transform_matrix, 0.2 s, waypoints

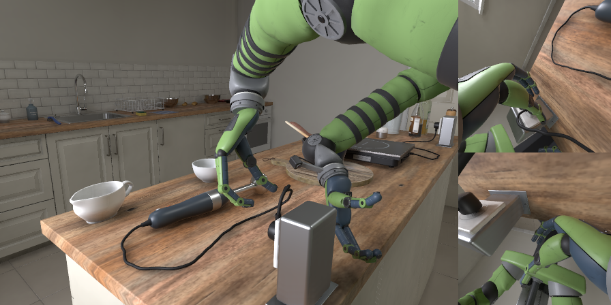R 459 -49 111, -80 58 13, -7 12 -99, 84, tips 15 -9 143, 23 90 144, 6 90 144. L 641 35 149, -47 -15 -87, -20 -94 27, 49, tips 15 -9 146, 23 -73 144, 6 -72 144. Camera 320 489 363, 64 -73 -24, -75 -66 0
right matrix: 0.592 -0.074 -0.802 0.459 0.804 0.117 0.583 -0.049 0.051 -0.990 0.129 0.111; gripper: 0.084; thumb: 0.015 -0.009 0.143; index: 0.023 0.090 0.144; middle: 0.006 0.090 0.144
left matrix: 0.858 -0.204 -0.472 0.641 -0.307 -0.940 -0.151 0.035 -0.412 0.274 -0.869 0.149; gripper: 0.049; thumb: 0.015 -0.009 0.146; index: 0.023 -0.073 0.144; middle: 0.006 -0.072 0.144

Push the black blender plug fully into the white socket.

right matrix: 0.593 -0.074 -0.802 0.459 0.804 0.115 0.584 -0.049 0.050 -0.991 0.128 0.111; thumb: 0.015 -0.008 0.144; middle: 0.006 0.091 0.144
left matrix: 0.929 -0.118 -0.352 0.631 -0.199 -0.959 -0.204 0.034 -0.313 0.260 -0.914 0.133; gripper: 0.048; index: 0.023 -0.073 0.143; middle: 0.005 -0.072 0.144
